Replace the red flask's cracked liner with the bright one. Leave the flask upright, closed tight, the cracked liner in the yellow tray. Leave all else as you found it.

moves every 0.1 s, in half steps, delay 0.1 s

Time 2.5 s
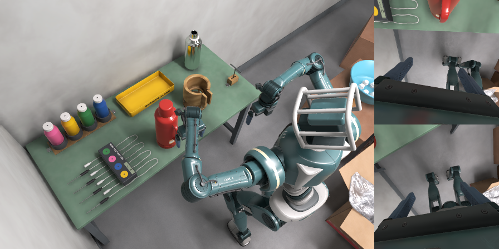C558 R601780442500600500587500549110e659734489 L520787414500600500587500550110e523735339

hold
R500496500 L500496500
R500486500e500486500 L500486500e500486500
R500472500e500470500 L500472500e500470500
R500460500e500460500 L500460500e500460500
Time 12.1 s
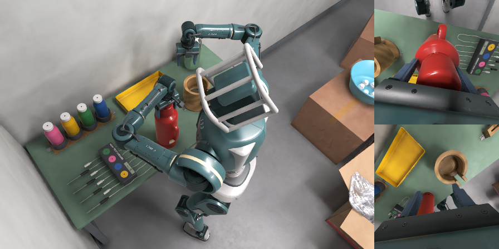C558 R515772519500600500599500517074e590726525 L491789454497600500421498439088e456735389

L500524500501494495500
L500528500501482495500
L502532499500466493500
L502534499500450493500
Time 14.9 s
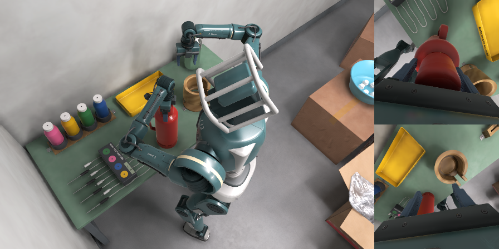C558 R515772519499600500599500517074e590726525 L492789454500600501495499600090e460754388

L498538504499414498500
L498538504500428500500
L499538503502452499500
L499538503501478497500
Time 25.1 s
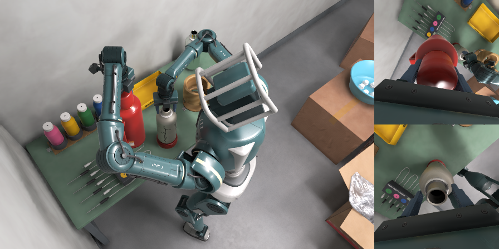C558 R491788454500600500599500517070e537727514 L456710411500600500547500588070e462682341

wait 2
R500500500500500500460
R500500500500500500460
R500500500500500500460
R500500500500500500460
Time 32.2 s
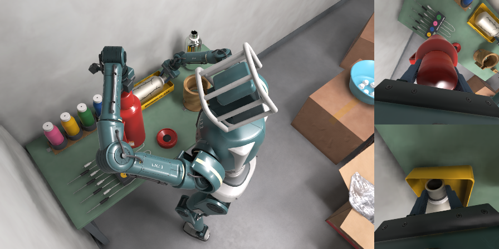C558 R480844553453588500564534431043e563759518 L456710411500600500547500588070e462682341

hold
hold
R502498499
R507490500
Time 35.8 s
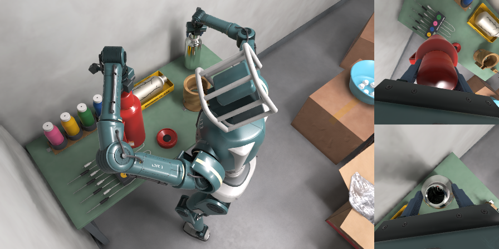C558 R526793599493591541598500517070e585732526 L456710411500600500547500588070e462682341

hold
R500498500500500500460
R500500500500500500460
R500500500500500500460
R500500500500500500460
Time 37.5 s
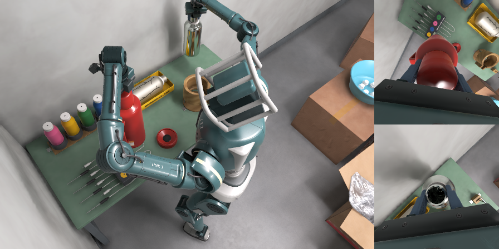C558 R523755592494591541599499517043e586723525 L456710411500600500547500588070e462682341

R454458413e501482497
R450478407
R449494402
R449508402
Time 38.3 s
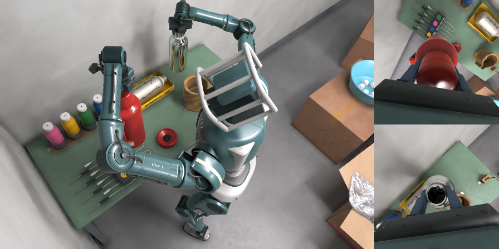C558 R502751551493591542599500517043e580720525 L456710411500600500547500588070e462682341

R466516395e461490497
R471516396e458486495
R473514395
R477514393
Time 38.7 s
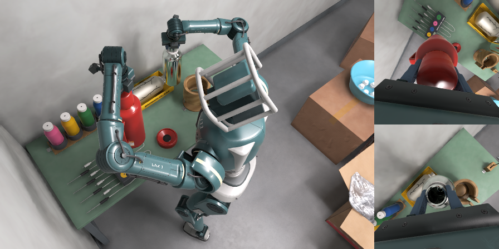C558 R495755528493591542599500517043e572718525 L456710411500600500547500588070e462682341

R484514394502500499500
R488514393e444478484
R490516392e446460479
R494514392e442456472
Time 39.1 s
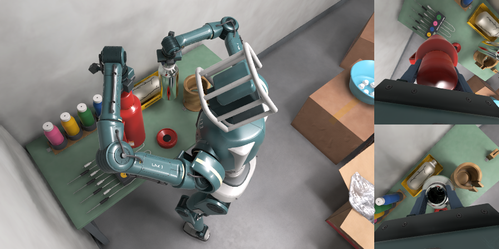C558 R492759504493590542599500517043e560716522 L456710411500600500547500588070e462682341

R497514393e438454465
R497518393e432462459
R498520394
R498524394
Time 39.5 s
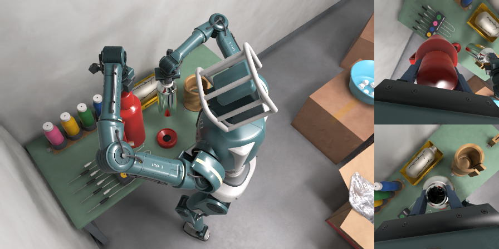C558 R491763480493590542599500517043e546707515 L456710411500600500547500588070e462682341

R498534399
R500546405
R500550426
R499544459
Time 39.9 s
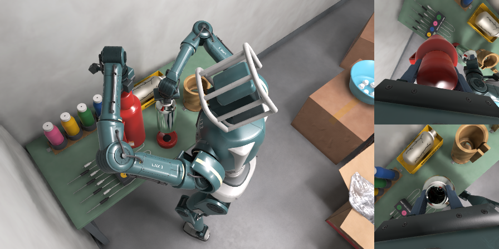C558 R491772458493590542598500517043e529708504 L456710411500600500547500588070e462682341

R500530484
R502512496
hold
hold
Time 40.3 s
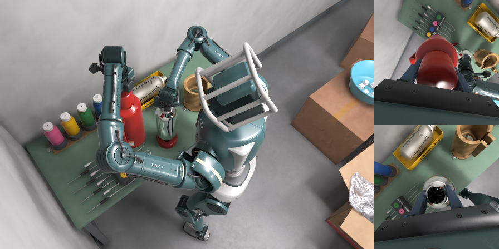C558 R491778455493591542599500517043e524712500 L456710411500600500547500588070e462682341

R500510500
R500526500
R502532499
R502532499
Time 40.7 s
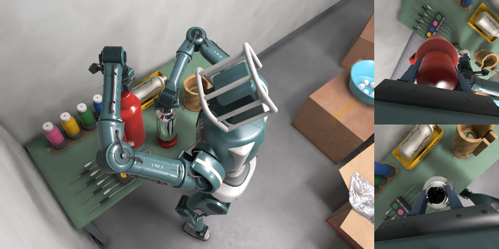C558 R491782455493591542599500517043e523713500 L456710411500600500547500588070e462682341

R502526499
R502520499
R500510500
hold
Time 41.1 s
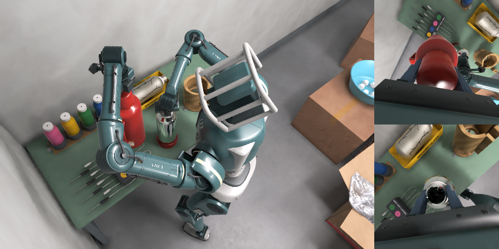C558 R491787455493590542599500517043e522717499 L456710411500600500547500588070e462682341

hold
hold
R500498500
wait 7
R500500500500500500523
hold
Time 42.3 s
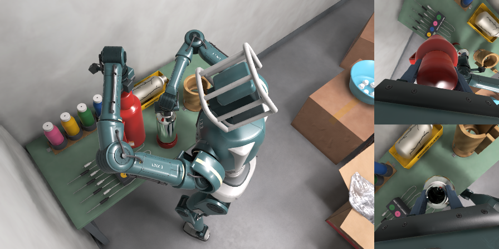C558 R491787455493591542599500517043e522717499 L456710411500600500547500588070e462682341

hold
hold
hold
hold
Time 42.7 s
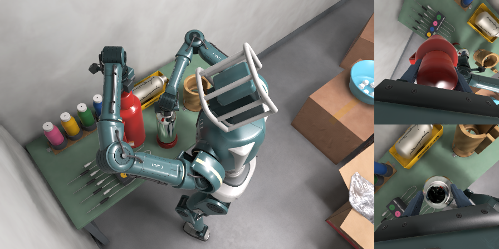C558 R491787455493591542599500517066e522717499 L456710411500600500547500588070e462682341

R502496499
R501486495
R503472494497500499500
R509454504495500499500
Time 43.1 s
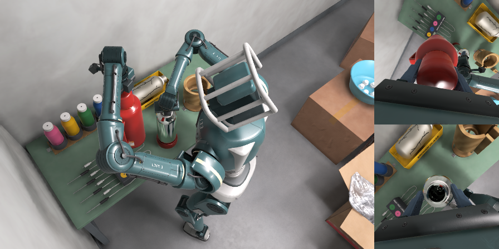C558 R491786455493591542599500517066e522716499 L456710411500600500547500588070e462682341

R518446522490500499500 L504498502
R526458552485500497500 L513498513500492500500
R531476577482500497500 L524498532500484500500
R533488592483500498500 L540498556500472500500
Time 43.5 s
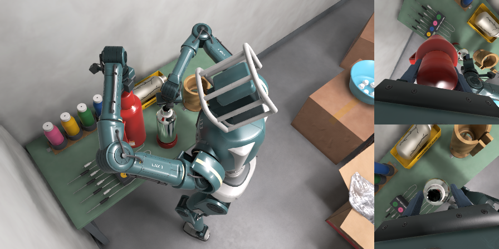C558 R494776460494594535598500517066e532712507 L457710412501600500544500590070e463681342

R533492592485500497500 L553496571501462502500
R532496590486500496500 L559496577501458502500e531470565
R533496592486502496500 L561498580503456501500e538470568
R530498591486502496500 L561498580502458499500e540476572
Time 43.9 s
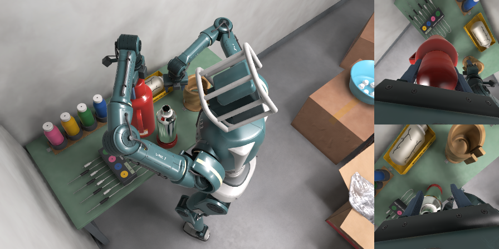C558 R501774480496597523598500518066e557716521 L468709426500600500519500598070e467676354

R530498591486500496500 L560498578500458500500e544480574
R530498591487500498500 L557498578501458502500e548484574
R530498591486500499500 L554498573501460502500e548490569
R532498590485500497500 L541498555500470500500e538496552
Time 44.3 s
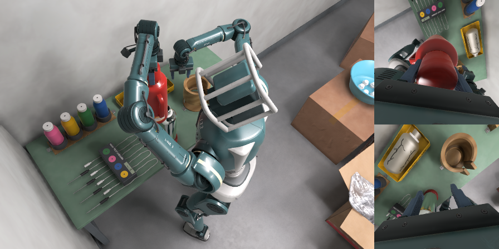C558 R508774500498599512599500517066e578721525 L481709444500600501487499599070e477672371

R528498583487500498500 L526498533500480500500
R519498561492500498500 L511498515
R512498537496500498500
R506500518
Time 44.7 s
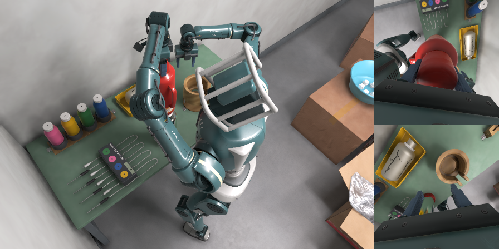C558 R514773518500600502599500517066e589724525 L488709453500600501471499596070e483671379

R502500503500500500500
R500500500
hold
L502502499
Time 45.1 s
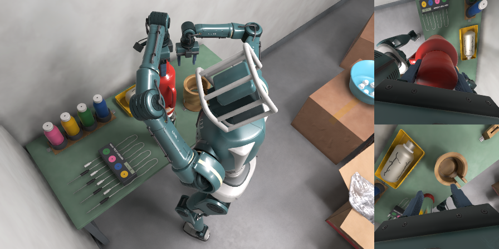C558 R515773520500600501599500517066e590724525 L488709453500600501471499596070e483671379

L509514504
L517534509500498500500
L518562508
L515580505e484512500
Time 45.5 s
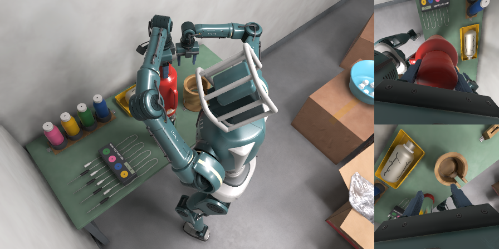C558 R515773520500600501599500517066e590724525 L490715454500600501470499595070e482672380

L506580503e484512500
L500570500e482514501
L499570498e483516503
L500578500e482520506
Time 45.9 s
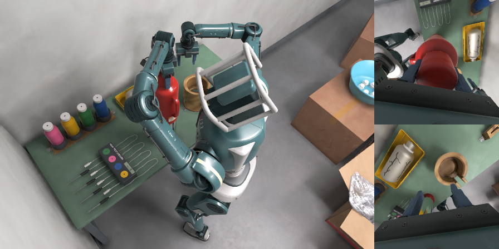C558 R515773520500600501599500517066e590724525 L491732455500600501470499595070e478675380

L502588499e481524511
L502598499e482526517
L502604499499502498500e483530522
L500602500e486532524
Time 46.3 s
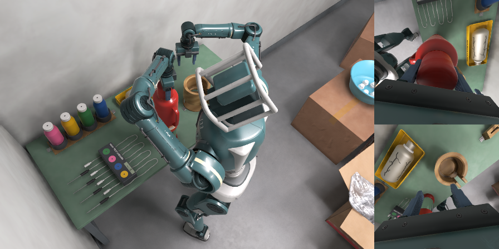C558 R515773520500600501599500517066e590724525 L491753455500600501470499595070e474680383

L500596500
L502588499
L500570500500494500500
L499554498500486500500
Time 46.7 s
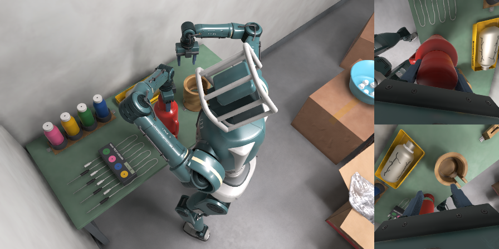C558 R515773520500600501599500517066e590724525 L491775455500600501470499595070e471688388

L499532498500476500500
L500514500500468500500e512494509
L502508499498464501500
L502508499498466501500
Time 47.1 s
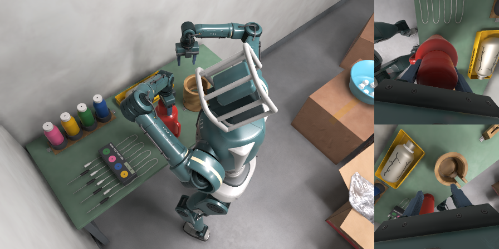C558 R515773520500600501599500517066e590724525 L491781455500600501452500587070e472690391

L500506500500474500500
L500502500500484500500
hold
hold
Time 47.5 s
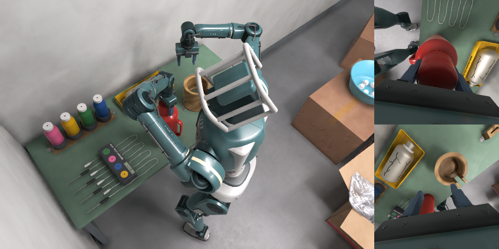C558 R515773520500600501599500517066e590724525 L491783455500600501437500578070e474689392

L500502500
L500512500
L500518500500502500500
L500516500500514500500
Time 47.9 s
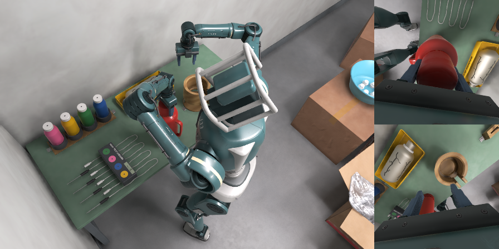C558 R515773520500600501599500517066e590724525 L492784455500600501438500578070e474689393

L499512498500530500500
L500510500499548498500
L500504500499562498500
L499500498499576498500
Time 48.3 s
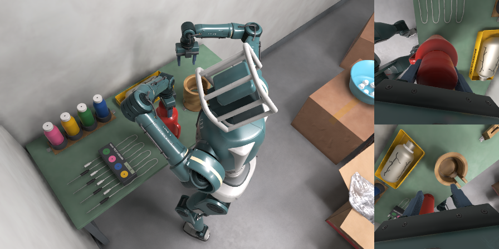C558 R515773520500600501599500517066e590724525 L491785455500600501461499592070e472692393

L500502500499588498500
L503504501499592498500
L503504501500592500500
L502504499500592500500
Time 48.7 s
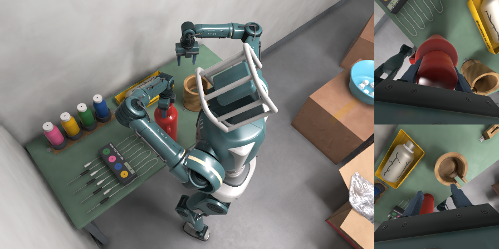C558 R515773520500600501599500517066e590724525 L491785455500600501526499597069e466698391

L502504499497592499500
L499506498498592501500
L499504498498592501500
L499504498498592501500
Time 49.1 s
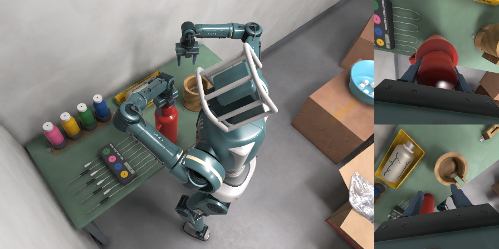C558 R515773520500600501599500517066e590724525 L491785455500600501582499557069e462705390

L499506498498594501500
L500504500498592501500
L500504500500592500500
L502504499500592500500
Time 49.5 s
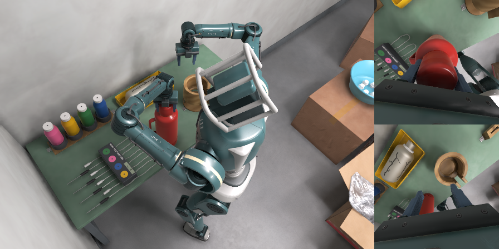C558 R515773520500600501599500517066e590724525 L491786455501600500599499490069e460710389

L502504499500592500500
L502504499500592500500
L499506498501592502500
L499506498501594502500
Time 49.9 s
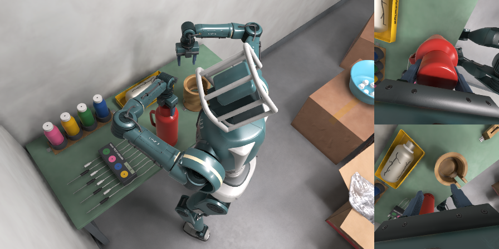C558 R515773520500600501599500517066e590724525 L492786455501600500569500428069e458715389

L499504498500592500500
L499504498500592500500
L499504498500592500500
L499506498501594502500
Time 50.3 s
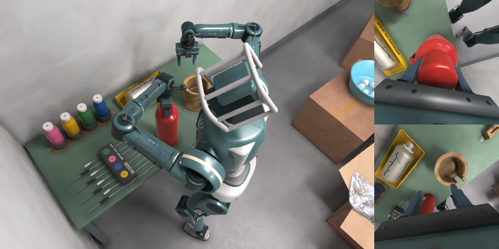C558 R515773520500600501599500517066e590724525 L492786455501600500505500400070e457719389

L497506499501592502500
L497506499500592500500
L497504499500592500500
L497506499500592500500
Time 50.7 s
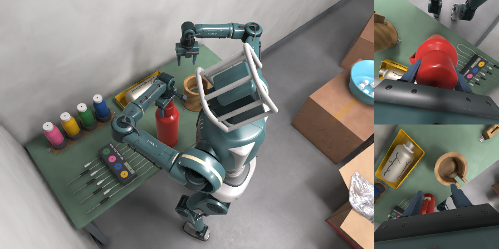C558 R515773520500600501599500517066e590724525 L492786455500600500439500421070e457722389

L497506499500592500500
L497504499500592500500
L497506499500582500500
L498506501500566500500
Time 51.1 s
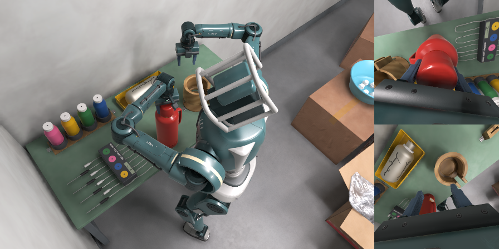C558 R515773520500600501599500517066e590724525 L492786455500600500402500479070e456724388

L498506501500538500500
L497506502500514500500
hold
hold
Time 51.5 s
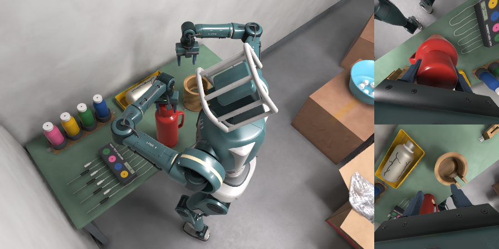C558 R515773520500600501599500517066e590724525 L492786455500600500400500503070e456725388

L498500501500500500500
hold
hold
L500500500
L500498500500500500500
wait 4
L500500500500500500518
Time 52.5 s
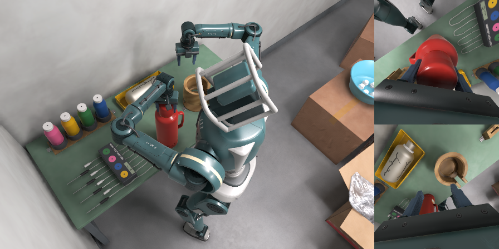C558 R515773520500600501599500517066e590724525 L492786455501600500400501504070e456725388

hold
hold
hold
hold
